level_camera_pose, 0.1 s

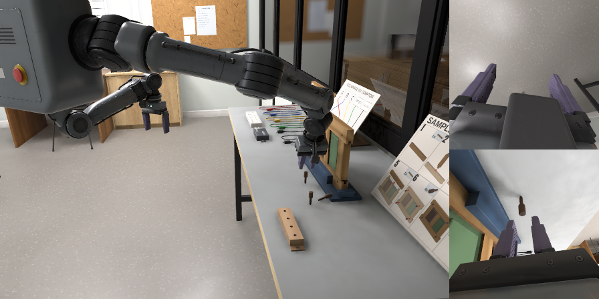R 264 502 1102, -2 88 47, -100 1 -7, 28. L -312 466 1445, 0 100 0, 87 0 -50, 94. Base. Camera 578, -1 37 93, 100 4 0
R566625526498588547400501493028 L422617611500600500587500450094 B500500500

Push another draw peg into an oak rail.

R566626525497588547400500493028 L422616611500600500587500450094
